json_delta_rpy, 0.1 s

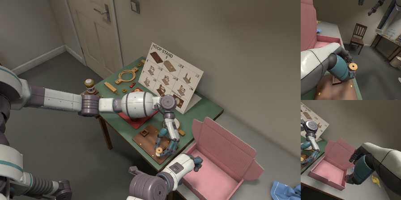R 666 -325 323, 34 3 -94, 88 34 33, 56, tips 21 20 153, 30 96 155, 6 96 154. L 668 -82 93, -68 -29 -67, -38 93 -2, 23, tips 22 -34 153, 34 -79 154, 9 -76 155. Base. Camera 430 -628 1164, 22 62 -75, 93 -36 -3

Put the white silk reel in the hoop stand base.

{"left": {"position": {"x": 0.2, "y": 0.0, "z": -1.2}, "rotation": {"roll": 0.3, "pitch": -0.4, "yaw": 0.0}, "grip": 0.07}}
